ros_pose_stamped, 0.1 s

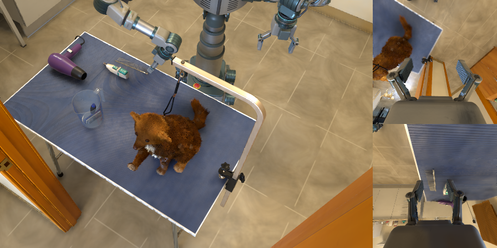R 347 -276 91, -15 -42 -89, 94 -35 1, 54. L 548 191 481, 0 0 -100, 0 100 0, 96. Base. Camera 1411 -72 1334, -52 -1 -85, -10 99 5
right_pose: {position: {x: 0.3472, y: -0.2756, z: 0.0914}, orientation: {x: 0.802, y: 0.552, z: -0.185, w: 0.137}}
right_gripper: {position: 0.0539}
left_pose: {position: {x: 0.5480, y: 0.1908, z: 0.4805}, orientation: {x: 0.000, y: -1.000, z: -0.001, w: 0.002}}
left_gripper: {position: 0.0960}
base: {forward: 0.0000, left: 0.0000, turn_left: 0.000}

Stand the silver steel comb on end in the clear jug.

right_pose: {position: {x: 0.3355, y: -0.2669, z: 0.0870}, orientation: {x: 0.792, y: 0.553, z: -0.213, w: 0.147}}
left_pose: {position: {x: 0.5478, y: 0.1912, z: 0.4800}, orientation: {x: 0.000, y: -1.000, z: -0.001, w: 0.003}}
base: {forward: 0.0000, left: -0.0003, turn_left: 0.000}
